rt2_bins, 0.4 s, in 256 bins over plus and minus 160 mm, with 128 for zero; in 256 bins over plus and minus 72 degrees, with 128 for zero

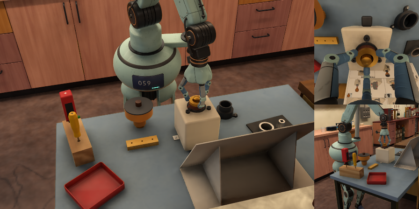R 382 174 176, 0 0 -100, 32 95 0, 50, tips 0 -32 146, 29 17 146, -29 17 146. Base. Camera 1325 11 886, -79 2 -61, 4 100 -3

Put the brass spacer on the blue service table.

0 128 128 142 128 128 128 191 128 128 128 128 128 128 128 128 128 128 128 128
